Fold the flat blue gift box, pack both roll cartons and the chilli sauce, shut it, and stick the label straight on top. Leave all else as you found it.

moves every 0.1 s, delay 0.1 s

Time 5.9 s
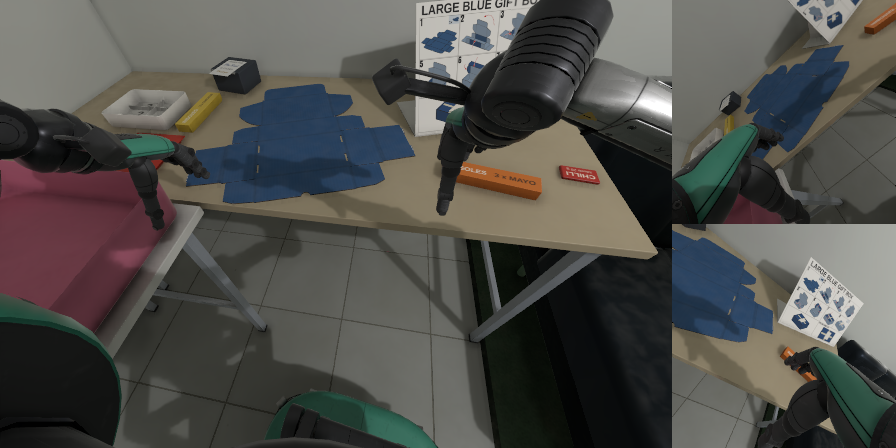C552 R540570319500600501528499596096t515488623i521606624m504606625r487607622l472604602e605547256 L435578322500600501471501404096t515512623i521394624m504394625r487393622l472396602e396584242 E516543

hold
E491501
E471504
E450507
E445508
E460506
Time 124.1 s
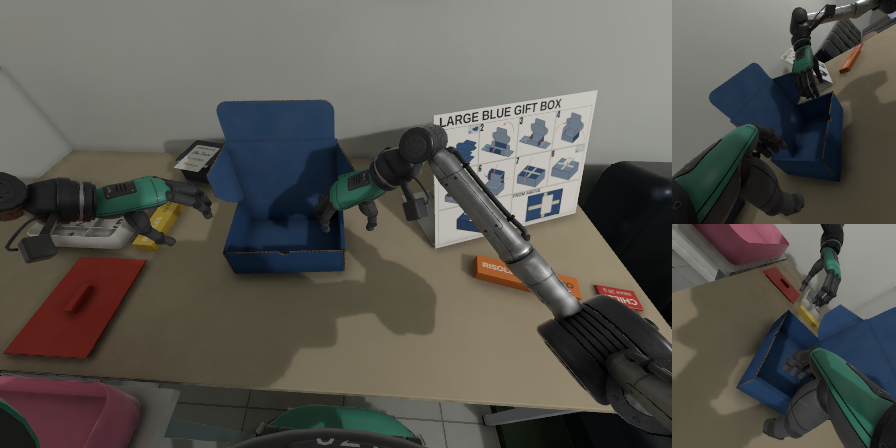C550 R513602332501599513401499514078t515501625i521594625m504594625r488595622l472595607e585587265 L430597326523595520430531435064t515491625i521414626m504410625r488411622l473410608e381565222 E503545

R560503492498534502500e538510456 L480505520497465500500
R561506491498534502500e533507454 L480506519497465500500
R560505490498535502500e530503454 L480505519498465500500
R560506490498535501500e527499454 L480505519498465500500e505512507
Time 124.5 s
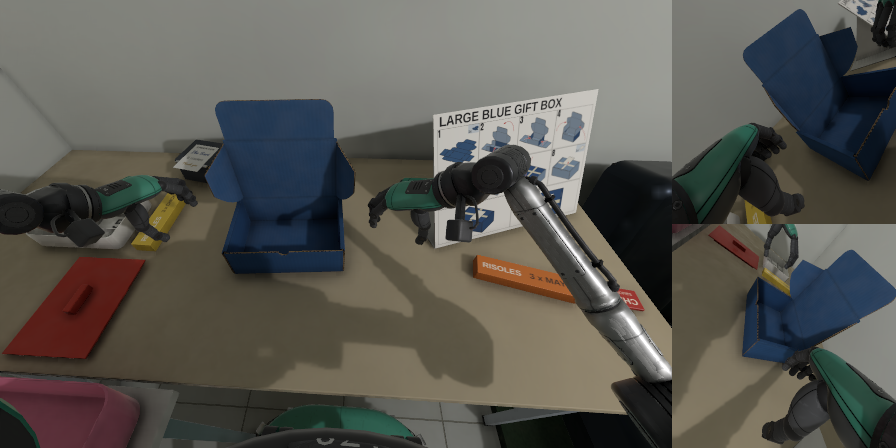C550 R538604328502599510419496559079t515500624i521594625m504594626r488595622l472595607e599590246 L422600334513596524469527409068t515495625i521412625m504411625r488411622l473410608e380563221 E503545

R560507490498535501500e522497456 L479505520498465500500
R561506491498534501500e517497458 L480505521498464500500
R561506491498534501500 L480506521499464501500
R561506491498535502500 L479505521499464501500
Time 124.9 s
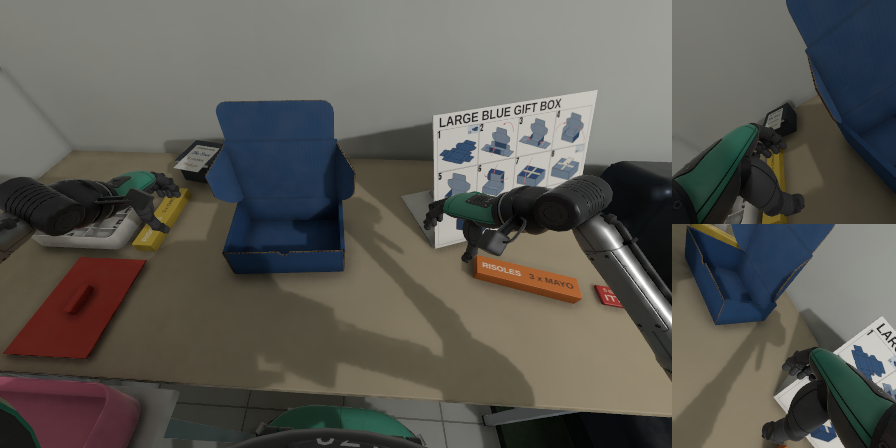C550 R563606324503600506457495590079t515500624i521594625m504594626r488595622l472595607e607589228 L413602342501597525516524404069t515495625i521412625m504411625r488411622l473410608e383571228 E503545

R561507490497535502500 L479505521498465500500
R561507490497535501500 L480505521498465500500
R561507491497535501500e494505480 L481506521497464500500
R555506491498532501500 L481506521497464500500
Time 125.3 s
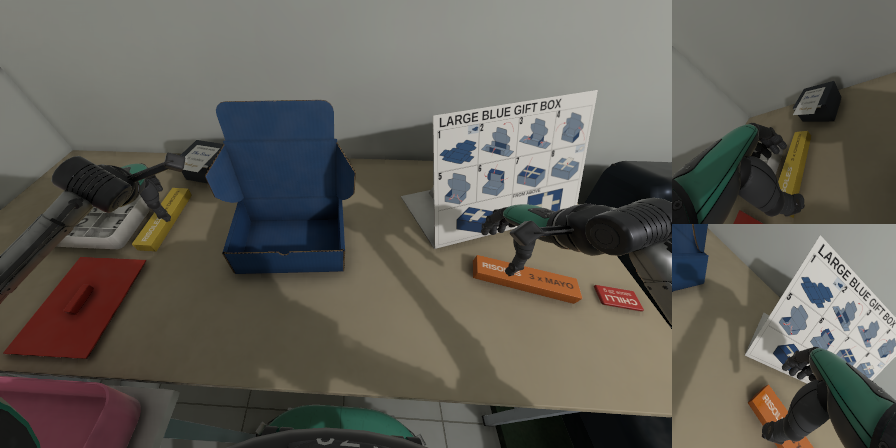C550 R588608320501600502505498600079t515500624i521594625m504594626r488595622l472595607e607589217 L404604350491598520561521423069t515495625i521412625m504411625r488411622l473410608e392581243 E503545

R547505492498526501500 L481506521497465500500
R530504495498517500500 L481506521497465501500
L481506521497465501500
R502501500 L481506522497465500500
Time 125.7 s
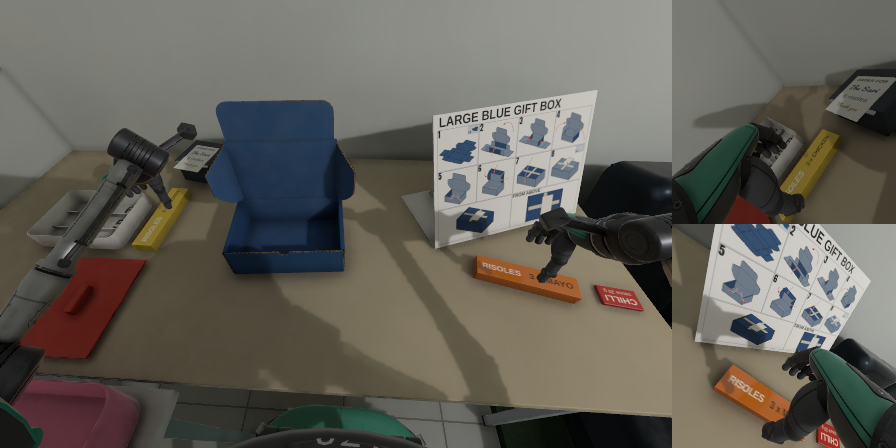C550 R601610318499600501531500595079t515500624i521594625m504594626r488595622l472595607e605590214 L395607359484598509590519461069t515495625i521412625m504411625r488411622l473410608e406584263 E503545

L482506521497466500500
L489503514498477500500
L496500506499490501500
L500499501
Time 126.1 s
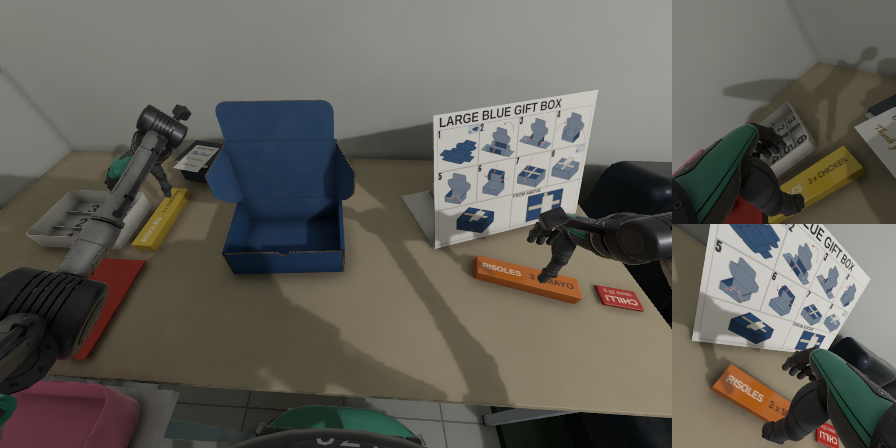C550 R601610318500600500531500595079t515500624i521594625m504594626r488595622l472595607e605590214 L389608364483598501598517492069t515495624i521412625m504411625r488411622l473410608e416579276 E503545

hold
hold
R500500500
hold
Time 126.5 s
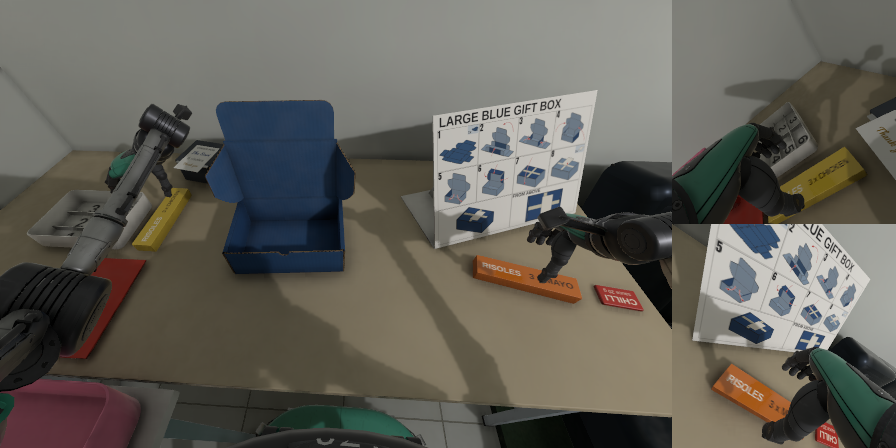C550 R601610318500600500530500595079t515500624i521594625m504594626r488595622l472595607e605590214 L390608364482598501598518492069t515495624i521412625m504411625r488411622l473410608e416579277 E503545

L501499501
hold
hold
hold
R501518500501500500500t500505500i500495500m500496500r500496500l500496501 L499518499500500499500
